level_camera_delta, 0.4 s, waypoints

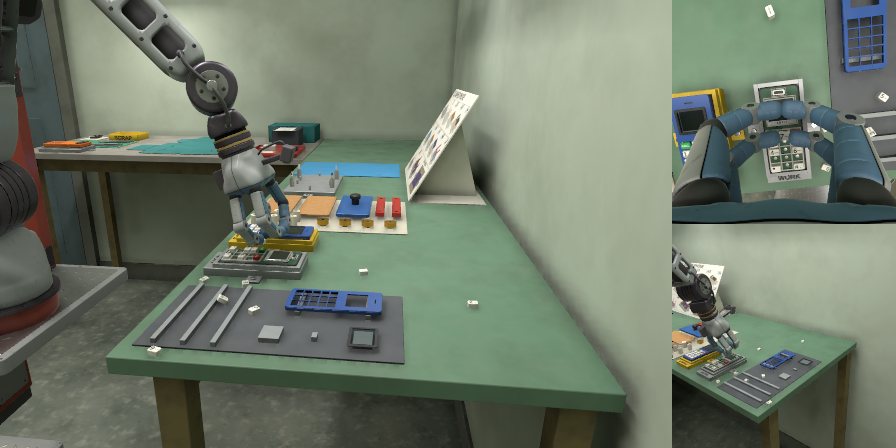R -102 264 740, 35 94 -7, -21 0 -98, 0, tips 18 -8 130, 18 5 131, -18 12 131, -18 -12 131. Base. Camera 1141, 0 31 95, 100 0 0

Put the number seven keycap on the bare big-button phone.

R456506522500490500500t500501499i500497498m500496498r500504498 B500500500
